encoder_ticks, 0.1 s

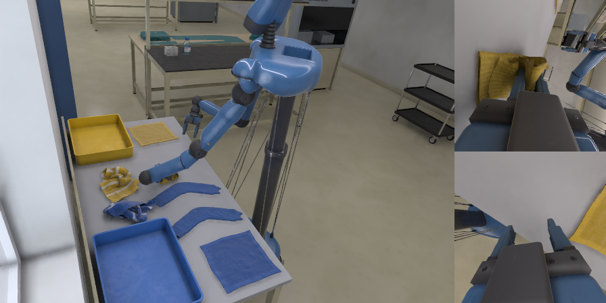R joints 8 3 102 26 -104 -85, 458 -175 926, 5 42 -90, 99 -12 0, 70. L joints 22 26 36 55 -104 -42, 467 181 870, -15 -92 -37, -12 -35 93, 23. Torso joints 782. Base. Camera -136 1656 2045, 15 -83 -54, -96 -24 11
2142,2078,3206,2344,869,1079,70,2299,2339,2461,2677,859,1564,23,782,0,0,2048

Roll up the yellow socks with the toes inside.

2142,2078,3206,2344,869,1079,70,2305,2377,2391,2659,866,1528,23,782,0,0,2048
